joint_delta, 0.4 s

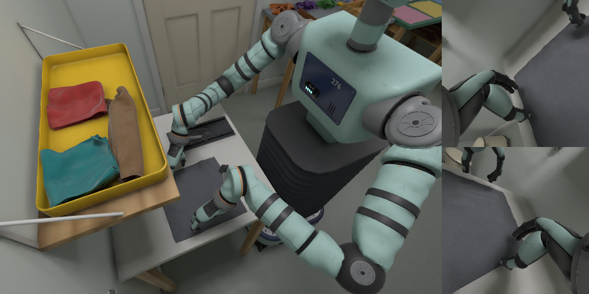R joints 42 23 -27 95 61 -87 31, 544 -71 43, -1 2 -100, 79 61 1, 50, tips 13 8 104, 18 70 105, 4 70 105. L joints 59 44 -63 108 59 -100 112, 516 125 42, -1 0 -100, -99 -13 1, 50, tips 13 -8 105, 18 -71 105, 3 -71 105. Torso joints 226. Base. Camera 583 335 709, -26 -53 -80, -91 41 3

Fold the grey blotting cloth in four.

R461472500567394420701501t500500500i500500500m500500500 L493507500520492510494501t500500500i500500500m500500500 B500500500
